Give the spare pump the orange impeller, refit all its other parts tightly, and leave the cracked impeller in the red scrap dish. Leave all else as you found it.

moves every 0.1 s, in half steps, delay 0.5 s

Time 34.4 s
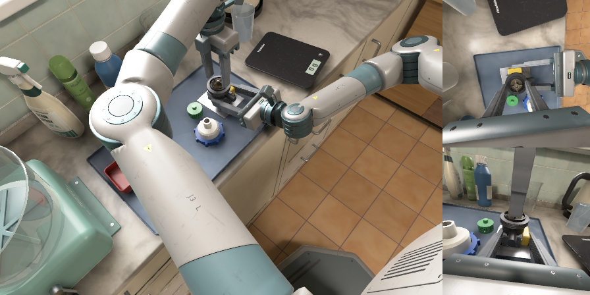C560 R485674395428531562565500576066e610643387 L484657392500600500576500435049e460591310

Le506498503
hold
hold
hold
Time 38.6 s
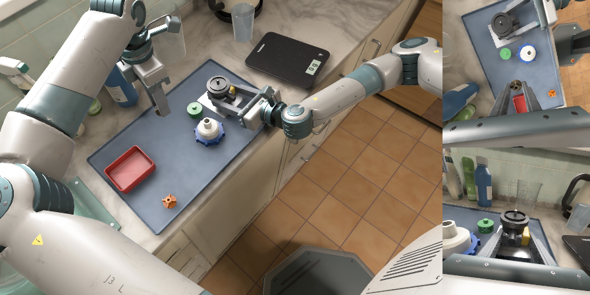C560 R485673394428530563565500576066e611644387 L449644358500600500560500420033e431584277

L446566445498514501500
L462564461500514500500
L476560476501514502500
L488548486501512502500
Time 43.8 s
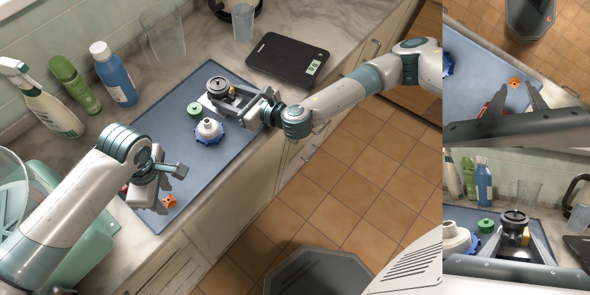C560 R485673394428530562565500576066e611644387 L451673310500600500493500400051e416598232

L512502505
L513506507
L509508504
hold
hold
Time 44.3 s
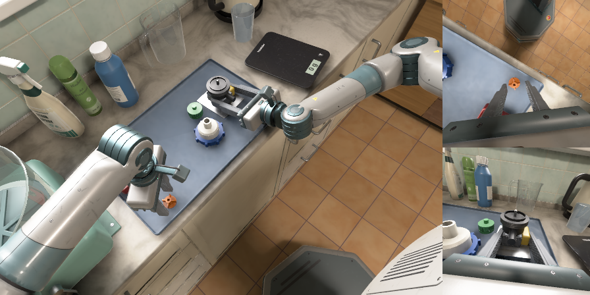C560 R485673394428530562565500576066e611644387 L451673310500600500492500400051e416599232

L502500499
L502498499500500500460
L502498499500500500460
L502498499500500500461
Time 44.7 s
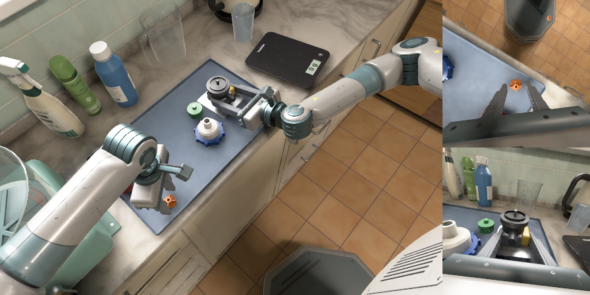C560 R485673394428530562565500576066e611644387 L452675311500600500492500400051e417600234

hold
hold
hold
L504488498
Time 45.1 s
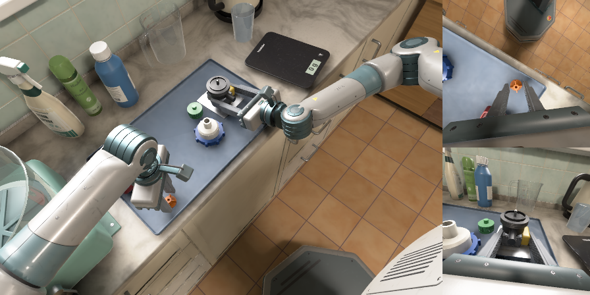C560 R485673394428530562565500576066e611644387 L452675311500600500492500400033e417600234

L504476500
L505452504500506500500
L506432512500512500500
L515414533500518500500
L524404555500522500500
L536406583500524500500e517452597
L544416601500524500500e526452615
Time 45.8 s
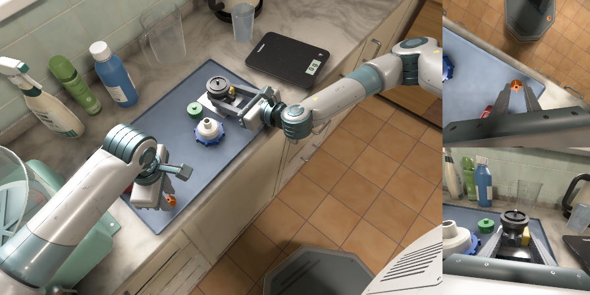C560 R485673394428530562565500576066e611644387 L452674311500600500492500400033e417599234

L550430616500522500500
L553444623501522502500
L554452630501522502500
L555462631501522502500
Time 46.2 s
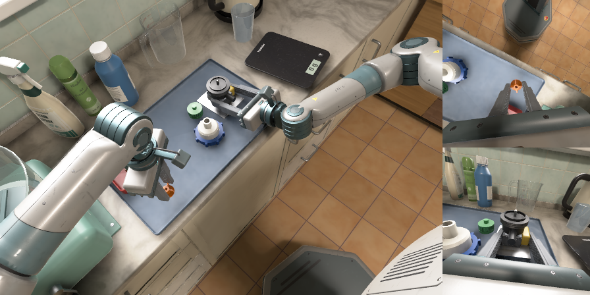C560 R485673394428530562565500576066e611644387 L454662315500600500484500401033e417594238

L555472631502522499500
L556478633503524501500
L554486634503524501500e580488623
L554492634503524501500
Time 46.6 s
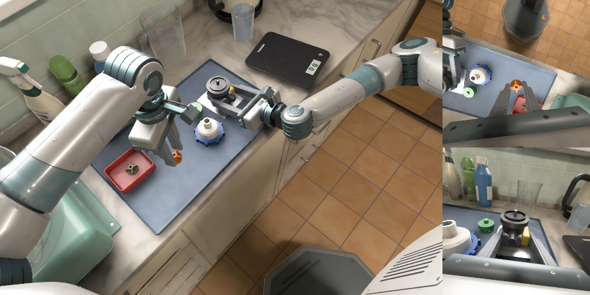C560 R485673394428530563565500576066e610644387 L462649335500600499470500405033e424586263

L553498631503522501500
L552504624503522501500
L545512612503522501500
L539518597503522501500
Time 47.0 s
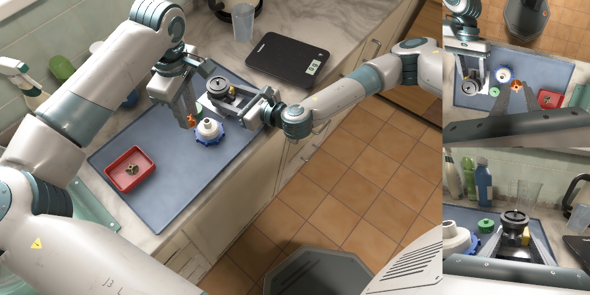C560 R485673394428530562565500576066e610644387 L469645354500600499460499408033e432584278

L530524575503522501500
L522528554503522501500
L512530532503516501500
L506524515503510501500
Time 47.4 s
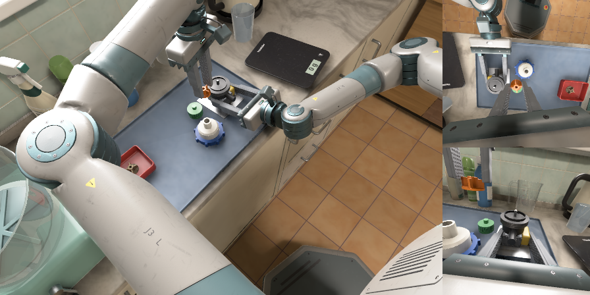C560 R485673394428530562565500576066e611644387 L479644378501600499447499415033e450584301

L502516504
hold
hold
hold
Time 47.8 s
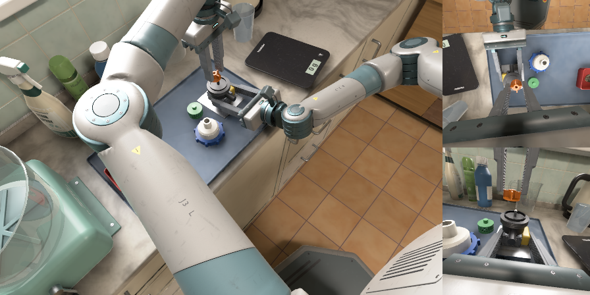C560 R485673394428530562565500576066e611644387 L483647390500600499438500421033e458586308

hold
hold
hold
L497498495
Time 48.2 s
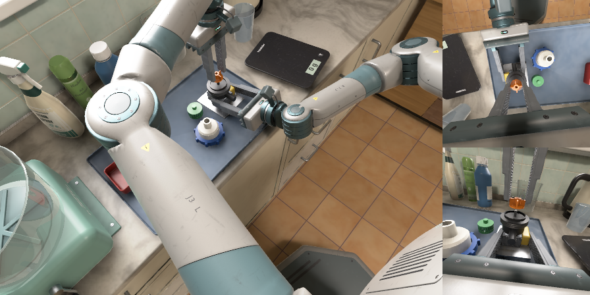C560 R485673394428530562565500576066e611644387 L484651392500600500435500424033e460588310

hold
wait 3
L502500495
L502502495500502500500
L502504495
